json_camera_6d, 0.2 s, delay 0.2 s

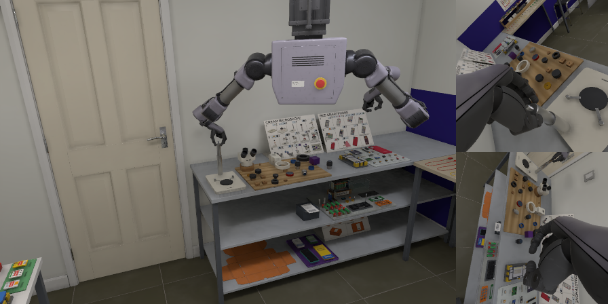R 798 -227 1834, 36 75 55, -91 15 40, 4, tips 15 33 108, 22 60 109, 5 44 74, -11 40 66, -27 38 59. L -59 -51 2069, 4 95 32, -100 5 -3, 21, tips 15 -28 124, 22 -63 125, 5 -65 125, -12 -43 56, -28 -40 51. Base. Camera 1639, -5 -94 -33
{"right": {"position": [0.798, -0.227, 1.834], "rotation": [-0.218, 0.644, -0.734, -0.906, 0.146, 0.397], "gripper": 0.004, "thumb": [0.015, 0.033, 0.108], "index": [0.022, 0.060, 0.109], "middle": [0.005, 0.044, 0.074], "ring": [-0.011, 0.040, 0.066], "little": [-0.027, 0.038, 0.059]}, "left": {"position": [-0.059, -0.051, 2.069], "rotation": [0.049, 0.322, -0.945, -0.998, 0.050, -0.034], "gripper": 0.021, "thumb": [0.015, -0.028, 0.124], "index": [0.022, -0.063, 0.125], "middle": [0.005, -0.065, 0.125], "ring": [-0.012, -0.043, 0.056], "little": [-0.028, -0.040, 0.051]}, "base": [0.000, 0.000, 0.000]}

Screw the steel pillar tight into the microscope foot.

{"right": {"position": [0.798, -0.227, 1.834], "rotation": [-0.218, 0.643, -0.734, -0.906, 0.146, 0.397], "gripper": 0.004, "thumb": [0.015, 0.032, 0.109], "index": [0.022, 0.061, 0.109], "middle": [0.005, 0.044, 0.074], "ring": [-0.012, 0.040, 0.065], "little": [-0.027, 0.038, 0.059]}, "left": {"position": [-0.056, -0.050, 2.070], "rotation": [0.708, 0.203, -0.676, -0.705, 0.256, -0.662], "gripper": 0.032, "thumb": [0.015, -0.023, 0.124], "index": [0.022, -0.070, 0.126], "middle": [0.005, -0.069, 0.125], "ring": [-0.012, -0.041, 0.063], "little": [-0.028, -0.039, 0.056]}, "base": [0.000, 0.000, 0.000]}
